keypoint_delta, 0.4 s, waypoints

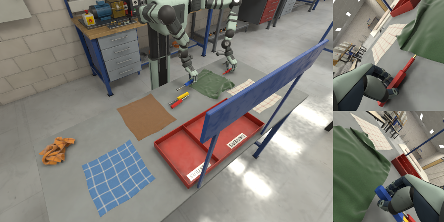R 175 711 973, 0 100 -1, 66 -1 -75, 16, tips 13 22 104, 17 50 106, 3 50 105, -10 53 102. L 496 753 1176, 0 100 -1, -61 1 79, 15, tips 13 -24 105, 18 -51 105, 4 -52 105, -10 -51 102. Base. Camera 770, -1 72 69, 100 1 0

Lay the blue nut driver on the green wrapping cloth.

R516486519510501488491501511t502520494i501487495m501493497r500499500 L516500512510500489492501512t500481494i499510496m500504498r500503499 B500500500
